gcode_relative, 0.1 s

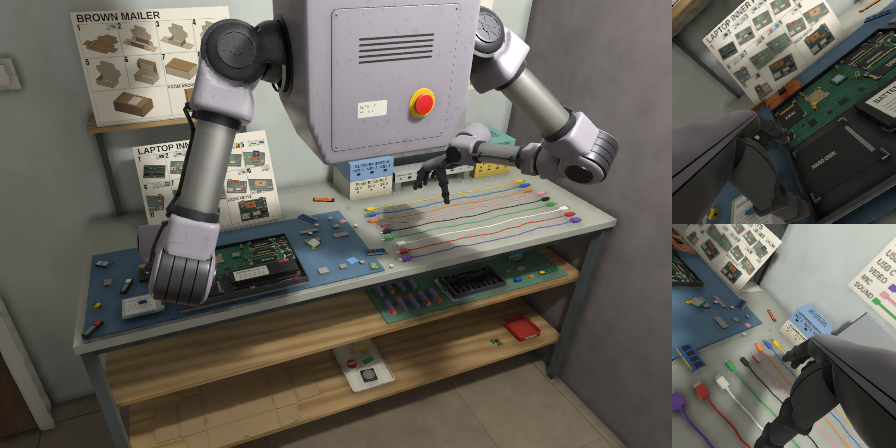R 320 -370 172, 0 0 -100, 97 25 0, 96, tips 15 -12 123, 26 105 124, 5 106 125, -16 106 122, -40 102 103. L 310 384 56, -1 -1 -100, -100 2 1, 79, tips 15 0 124, 25 -93 125, 5 -94 125, -15 -94 122, -37 -91 108. Base. Camera -738 353 814, 80 -31 -52, -36 -93 0

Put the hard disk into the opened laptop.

T2 G91 G1 X-2.6 Y21.8 Z0.3 A0.0 B0.0 C0.0 S80.9
T2 M100 (little) -0.4 -1.8 -0.4
